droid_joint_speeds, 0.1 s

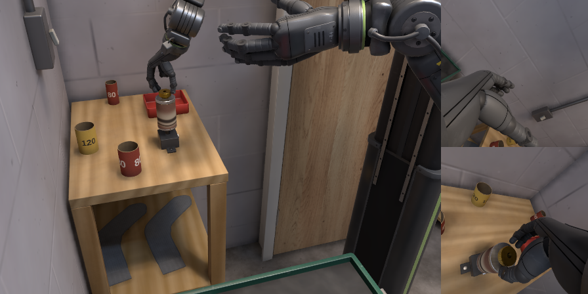R joints 81 74 -115 115 44 -75 122, 415 -396 1026, -6 12 -99, 42 -90 -14, 41, tips 13 12 104, 20 66 106, 5 67 105, -8 33 55, -17 33 50. L joints 17 26 -13 135 48 -57 102, 478 57 1325, 17 -98 2, -95 -16 28, 81, tips 13 10 103, 18 -89 104, 3 -89 105, -11 -90 102, -24 -88 86. Torso joints 934. Base. Camera 811 509 1474, -45 -71 -54, -85 53 0

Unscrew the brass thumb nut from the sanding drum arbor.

[-0.01, 0.00, 0.00, -0.01, -0.01, 0.00, 0.01, 0.48, 0.000, 0.000, 0.000, 0.000, 0.000, 0.000, 0.000, 0.000, 0.000, 0.000, 0.000, 0.000, 0.000, 0.000, 0.000, 0.00, 0.00, 0.00, 0.00, 0.00, 0.00, 0.00, 0.00, 0.000, 0.000, 0.000, 0.000, 0.000, 0.000, 0.000, 0.000, 0.000, 0.000, 0.000, 0.000, 0.000, 0.000, 0.000, 0.000, 0.000, 0.000, 0.00]
